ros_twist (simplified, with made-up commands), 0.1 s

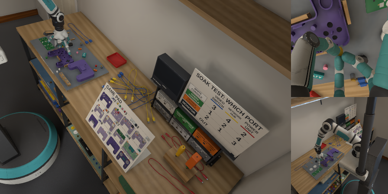R 572 142 873, 1 -1 -100, 96 28 0, 8, tips 0 -12 133, 102 -33 138, 7 10 133, -7 9 133, -102 -33 138. Base. Camera 40 -1109 1983, 51 37 -78, 73 -66 17

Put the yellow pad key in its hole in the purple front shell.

twist: {linear: {x: -0.064, y: 0.030, z: -0.016}, angular: {x: 0.03, y: 0.04, z: -0.19}}
gripper: {position: 0.000}
thumb: {thumb_x: 0.000, thumb_y: 0.000, thumb_z: 0.000}
index: {index_x: 0.000, index_y: 0.000, index_z: 0.000}
middle: {middle_x: 0.000, middle_y: 0.000, middle_z: 0.000}
ring: {ring_x: 0.000, ring_y: 0.000, ring_z: 0.000}
little: {little_x: 0.000, little_y: 0.000, little_z: 0.000}
cmd_vel: {linear: {x: 0.000, y: 0.000}, angular: {z: 0.00}}
